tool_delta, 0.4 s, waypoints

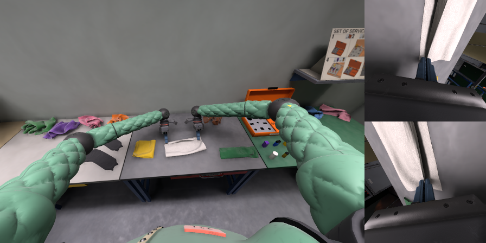R 125 757 585, 7 82 -56, -11 57 82, 2. L -120 757 554, 8 82 -57, 11 -58 -81, 2. Base. Head -5 44. Camera 1581, 0 70 71, 100 0 0

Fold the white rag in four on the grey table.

R500500496500500500521 L500502496500500500522 B500500500
